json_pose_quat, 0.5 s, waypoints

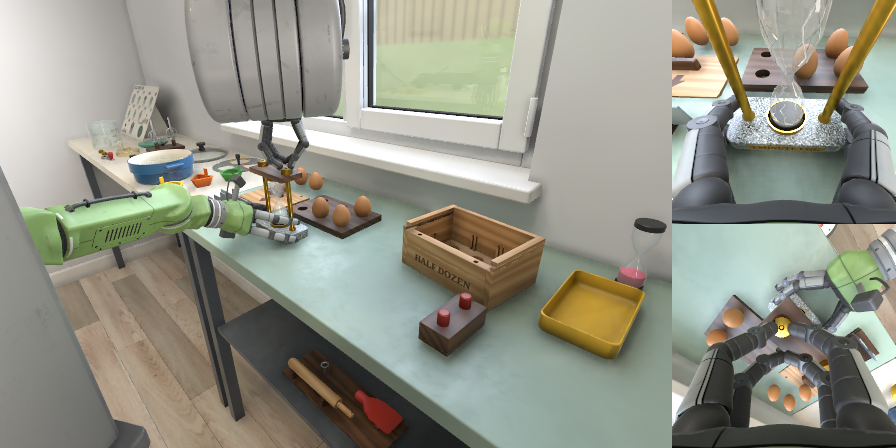R 531 -3 179, 0 0 -100, -25 97 0, 9, tips 20 -13 144, 18 12 145, -18 5 142, -18 -5 142. L 532 40 30, 77 -47 -42, -52 -85 -1, 103, tips 18 64 148, 18 -55 151, -18 -73 146, -18 79 144. Base. Camera -190 -322 390, 87 25 -43, 26 -96 -4
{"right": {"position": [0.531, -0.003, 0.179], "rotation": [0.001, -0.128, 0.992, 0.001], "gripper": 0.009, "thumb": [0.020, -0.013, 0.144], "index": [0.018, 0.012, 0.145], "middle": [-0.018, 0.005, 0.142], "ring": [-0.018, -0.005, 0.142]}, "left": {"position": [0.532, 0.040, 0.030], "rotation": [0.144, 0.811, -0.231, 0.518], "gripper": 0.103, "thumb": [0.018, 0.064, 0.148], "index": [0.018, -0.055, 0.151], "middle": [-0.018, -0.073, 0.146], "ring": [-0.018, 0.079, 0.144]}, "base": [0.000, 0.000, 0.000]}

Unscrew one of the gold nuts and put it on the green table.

{"right": {"position": [0.514, 0.008, 0.176], "rotation": [0.002, -0.631, 0.776, 0.000], "gripper": 0.000, "thumb": [0.019, 0.011, 0.131], "index": [0.018, -0.025, 0.120], "middle": [-0.018, -0.026, 0.121], "ring": [-0.018, 0.026, 0.121]}, "left": {"position": [0.533, 0.039, 0.031], "rotation": [0.147, 0.811, -0.229, 0.518], "gripper": 0.088, "thumb": [0.018, 0.064, 0.149], "index": [0.018, -0.045, 0.152], "middle": [-0.018, -0.054, 0.151], "ring": [-0.018, 0.053, 0.152]}}
